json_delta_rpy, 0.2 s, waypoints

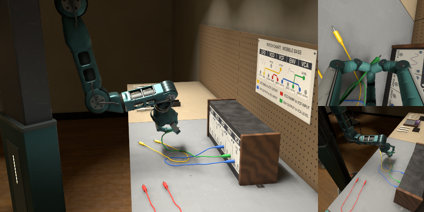R 471 -75 77, 64 12 -76, 58 -72 37, 2, tips 0 -10 137, 5 3 134, -10 6 136. Base. Camera -482 -1096 576, 62 73 -27, 76 -65 -2

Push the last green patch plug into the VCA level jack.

{"arm": {"position": {"x": -19.9, "y": -62.5, "z": 7.2}, "rotation": {"roll": -0.4, "pitch": -1.5, "yaw": -12.0}, "grip": 0.00, "thumb": {"thumb_x": 0.0, "thumb_y": 6.7, "thumb_z": -4.4}, "index": {"index_x": -4.7, "index_y": -2.9, "index_z": -3.2}, "middle": {"middle_x": 9.0, "middle_y": -5.0, "middle_z": -6.0}}}
